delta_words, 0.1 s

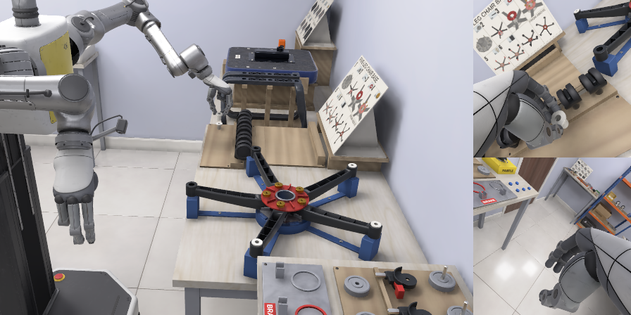R -261 527 716, 0 100 0, 15 0 -99, 38, tips 14 24 134, 26 77 136, 7 78 135, -11 44 71. L -43 672 1684, -3 100 -2, -100 -3 3, 14, tips 16 -35 133, 26 -70 136, 7 -61 134, -11 -47 60. Base. Camera 1620, 2 46 89, 100 -4 0

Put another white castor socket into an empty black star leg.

R right 0 close 1t500500500r500500500 L right 5 up 1 near 57 tipnear 1 tipleft 1 close 14t501479492i497518494m500504498r500500500 B500500500
